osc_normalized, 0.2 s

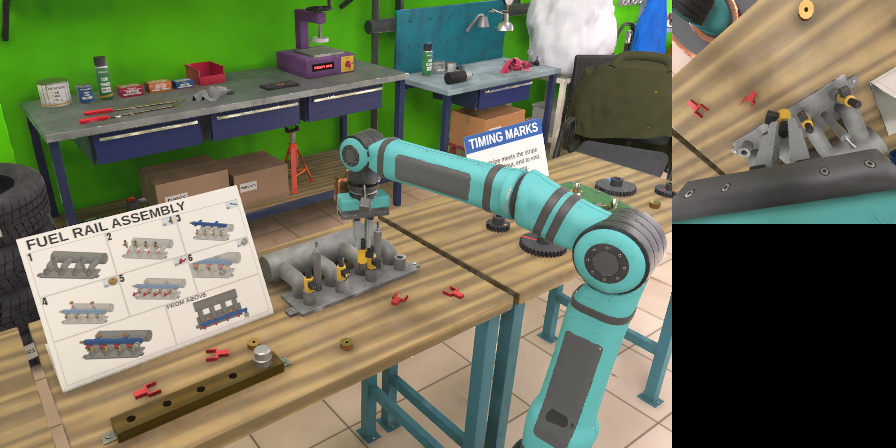R 529 82 167, 0 1 -100, 41 91 1, 13. Base. Camera -399 882 816, 71 -55 -44, -62 -78 -2

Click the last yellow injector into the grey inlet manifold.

[0.083, -0.339, 0.014, 0.000, -0.001, -0.319, 1.00, 0.000, 0.000, 0.000]
